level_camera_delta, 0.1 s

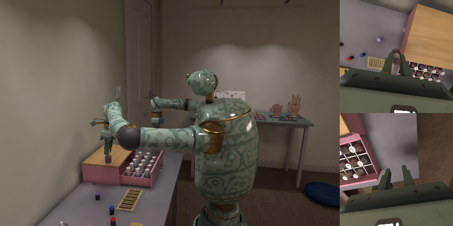R -81 492 1434, 0 100 -1, 17 1 99, 31. L -300 449 1046, -17 98 3, 17 0 99, 20. Base. Camera 661, 0 23 97, 100 -1 0

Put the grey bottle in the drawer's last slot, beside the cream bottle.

R500499525501500500500 L538500543500500500480 B500500500
